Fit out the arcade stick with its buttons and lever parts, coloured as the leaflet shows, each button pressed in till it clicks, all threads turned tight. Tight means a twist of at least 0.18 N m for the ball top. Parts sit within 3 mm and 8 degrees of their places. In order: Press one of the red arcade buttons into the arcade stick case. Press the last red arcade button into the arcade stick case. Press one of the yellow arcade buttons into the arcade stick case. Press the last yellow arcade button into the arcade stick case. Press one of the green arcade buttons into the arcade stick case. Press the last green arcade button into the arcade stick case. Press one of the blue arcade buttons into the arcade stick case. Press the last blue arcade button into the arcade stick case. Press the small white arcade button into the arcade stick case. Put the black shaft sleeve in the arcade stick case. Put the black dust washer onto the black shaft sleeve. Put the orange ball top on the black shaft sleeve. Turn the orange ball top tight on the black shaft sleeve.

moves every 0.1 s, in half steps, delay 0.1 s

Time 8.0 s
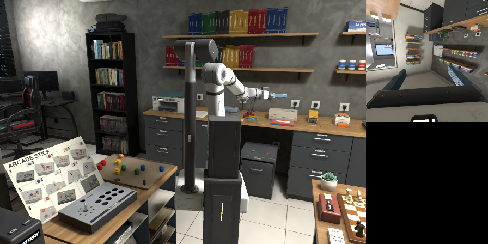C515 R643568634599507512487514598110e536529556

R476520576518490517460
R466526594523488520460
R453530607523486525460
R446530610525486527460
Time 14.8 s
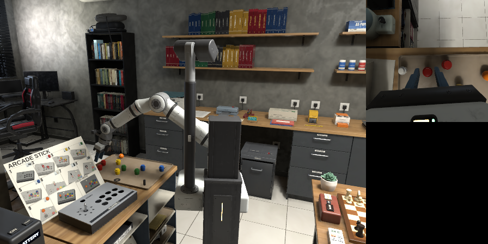C515 R370667631464592512531500595038e469570599

R504514501
R506526500
R504538499
R500536500
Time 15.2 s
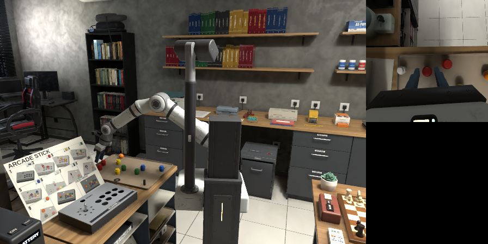C515 R370669631464592512531500595038e469570599

R500528500
R500516500
R502506501
hold
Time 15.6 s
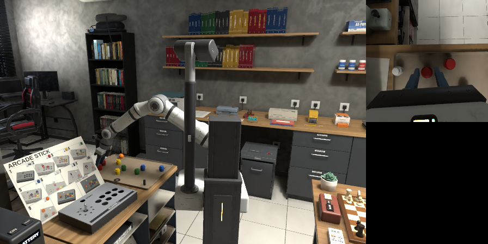C515 R370675631464592512531500595038e468573600

hold
R500500500499500502462
hold
hold
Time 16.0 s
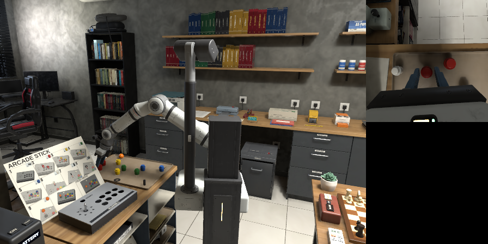C515 R371675631463592512531500595038e468573600

hold
hold
hold
hold
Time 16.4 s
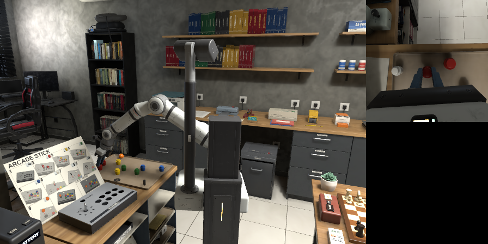C515 R371675631463592512531500595023e468573600

hold
R501482498
R503462492500498500500
R514440471500496500500
R529436446501492498500
R539442422501490498500
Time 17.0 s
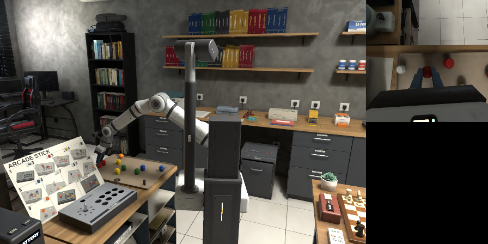C515 R371669629463592511529500596022e470569598

R546456408500488500500
R550470401498486499500
R551474399498484499500
R552478397500484500500
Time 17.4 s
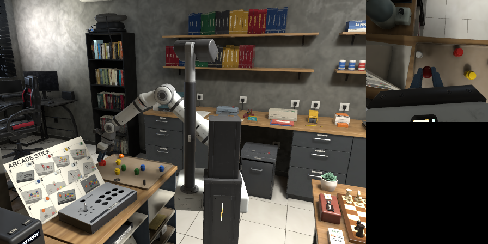C515 R380660612462592509522500598022e479556590

R552480397500484500500
R554480398500484500500
R551482399498482499500
R550486401498482499500
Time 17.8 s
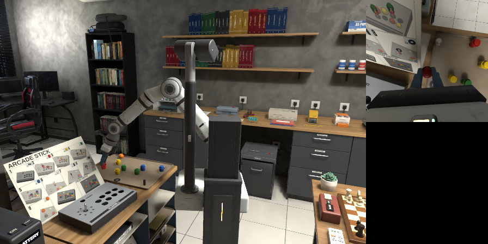C515 R390655591461592505511500599022e487547581

R546492408499482497500
R536502430501486498500
R524510455500492500500
R511512480
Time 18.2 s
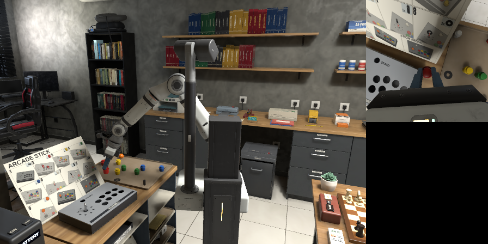C515 R398654573461592500499500600022e494542574

hold
hold
R500500500500498500500
hold
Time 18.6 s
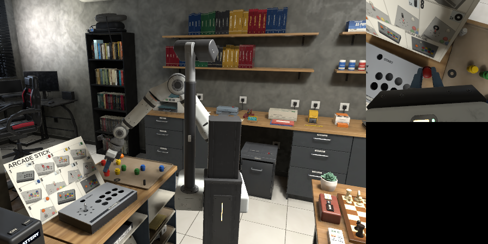C515 R400655571461592499498500600022e494542573

hold
hold
B499500505
B496500518
R499498497 B492500538
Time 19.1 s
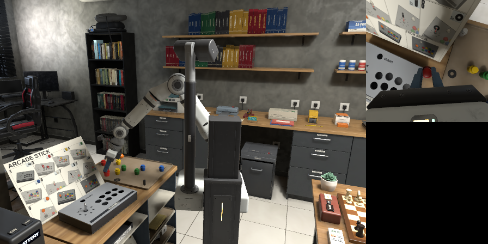C515 R400655571461592499497500600022e494542573

B488499560
R499500496 B486499575
R501500498 B486499584
R501500496 B488499583
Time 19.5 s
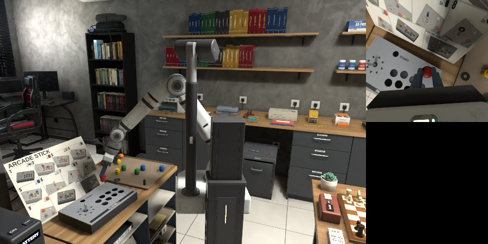C515 R399655553461592495488500599022e493542563

B493498573
B496496551
R501498504
hold
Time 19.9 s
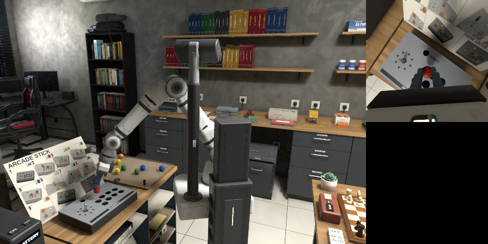C515 R400655527462592490475500597022e492542551

R499500504
hold
R499500502
hold
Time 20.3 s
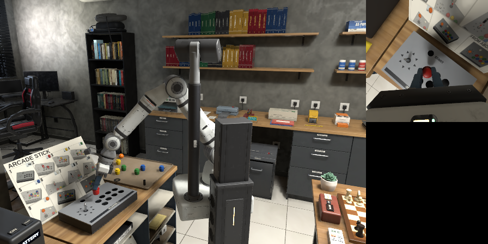C515 R400655525462592489472500596022e491542550

hold
R500500500
hold
hold
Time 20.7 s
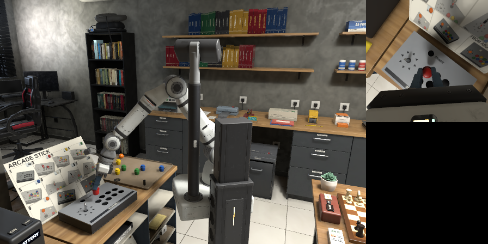C515 R400655525462592489472500596022e491542550

R504510499501500498500 B500500500
R510522497
R510528497
R508526494501498498500
R506516496
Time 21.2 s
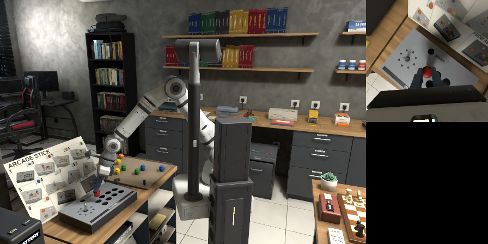C515 R401658525463592489472500596022e490543550

hold
hold
hold
R499500502
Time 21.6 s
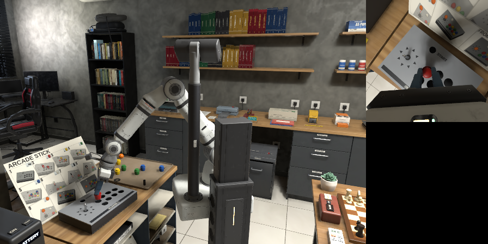C515 R402661524464593489471500596022e489544549

R499504502
R500512500499502502500
R500520500
R500524500499500502500
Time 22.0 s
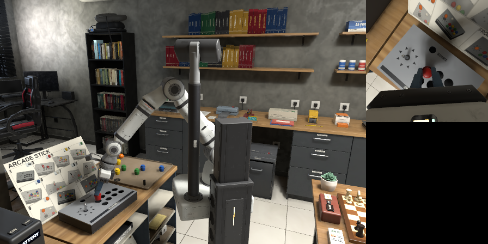C515 R402662524464593489472500596022e489544549

R499526502
R500530500
R498532499
R498530499
